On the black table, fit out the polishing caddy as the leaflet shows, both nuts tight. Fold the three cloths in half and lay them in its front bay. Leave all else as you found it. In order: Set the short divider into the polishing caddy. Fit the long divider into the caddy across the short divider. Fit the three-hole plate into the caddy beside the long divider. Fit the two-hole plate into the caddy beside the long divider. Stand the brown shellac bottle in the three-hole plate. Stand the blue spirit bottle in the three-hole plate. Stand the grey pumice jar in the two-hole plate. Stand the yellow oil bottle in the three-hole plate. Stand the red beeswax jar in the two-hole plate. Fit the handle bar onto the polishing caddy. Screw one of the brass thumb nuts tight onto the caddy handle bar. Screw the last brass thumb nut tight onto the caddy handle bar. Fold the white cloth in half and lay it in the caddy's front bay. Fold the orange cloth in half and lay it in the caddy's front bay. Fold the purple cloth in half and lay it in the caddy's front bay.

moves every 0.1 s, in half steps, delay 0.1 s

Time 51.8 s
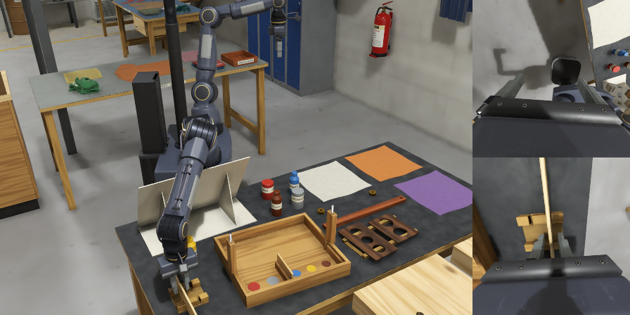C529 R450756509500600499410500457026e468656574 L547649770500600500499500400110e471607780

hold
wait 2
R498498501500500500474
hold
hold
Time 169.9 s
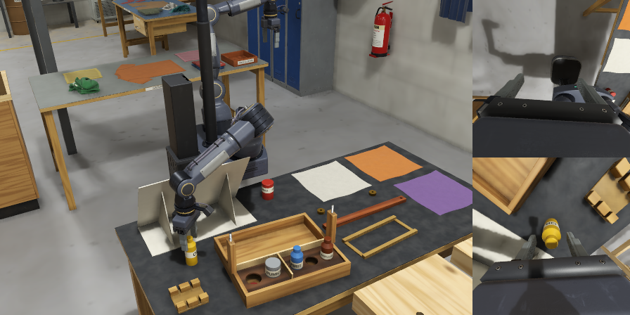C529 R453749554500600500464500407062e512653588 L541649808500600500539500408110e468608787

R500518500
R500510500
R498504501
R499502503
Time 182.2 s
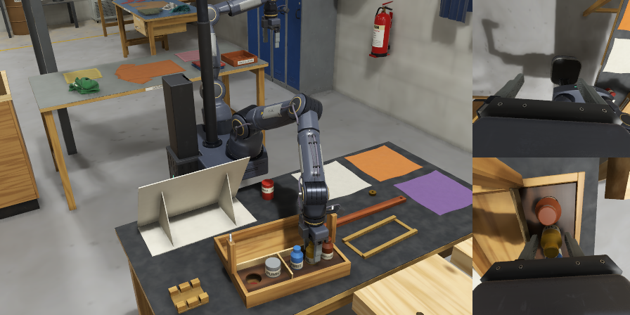C529 R553749537499600500535500406054e554650605 L541649808500600500539500408110e468607787

R498454501
R498438501
R498426504500500500521
R492428518499502503500
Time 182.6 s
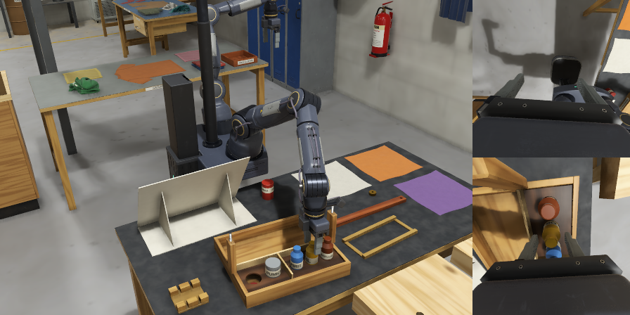C529 R553738537499600500535500406054e552643608 L542649808500600500539500408110e468607787

R487440538499508505500
R480460561498514508500
R474476581498518513500
R470488590498520515500e505448567
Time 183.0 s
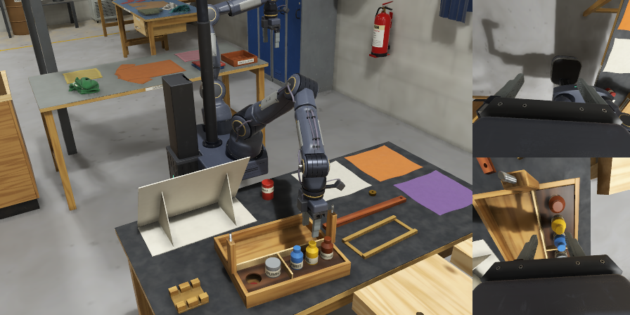C529 R551728546495600499528500404071e551632618 L541649808500600500539500408110e468607787

R469490593498520515500e502452566
R469490593498520515500e494454564
R468490596499520514500e486454562
R468492596499520514500
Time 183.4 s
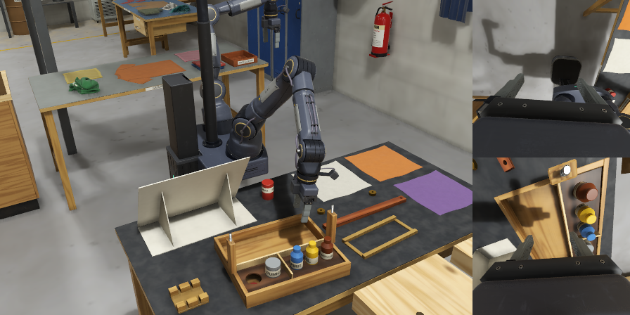C529 R545726566484599498513501401075e550621632 L542649808500600500539500408110e468607787

R472494593498520515500
R476500593499520514500
R480506596502518515500e494480548
R482512595503518517500
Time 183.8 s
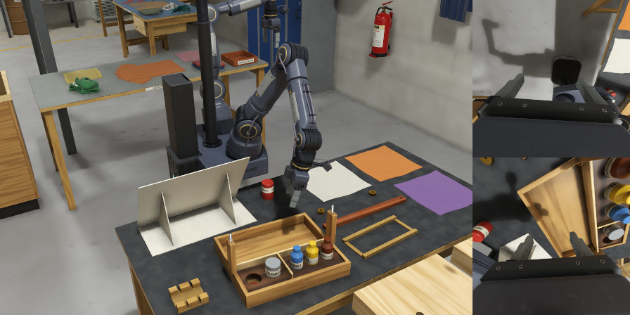C529 R540725583475597500501500400075e546616640 L541649808500600500539500408110e468607787

R485518597503516517500
R489520595503516517500
R490520597504516514500
R488520598504516514500e529508548
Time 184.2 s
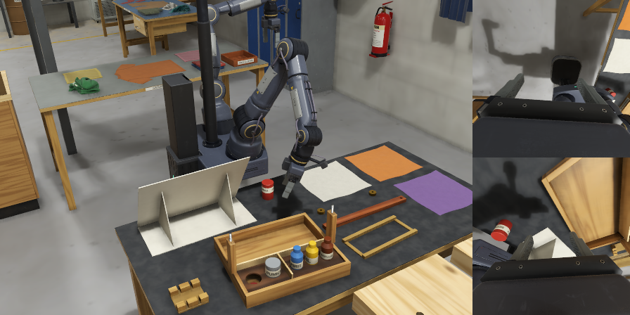C529 R537729603464593505489501401075e549614650 L541649809500600500539500408110e468607787

R488520598505516516500
R489520595505516516500
R490520592504516514500
R489518588504516514500
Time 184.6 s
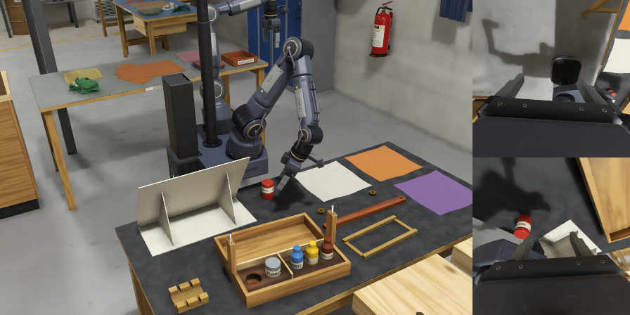C529 R535734626454588512476501403075e556617662 L542649809500600500539500408110e468607787

R490516581503514512500
R492512565503512510500
R494510552502510508500
R495506535503506505500e511510519
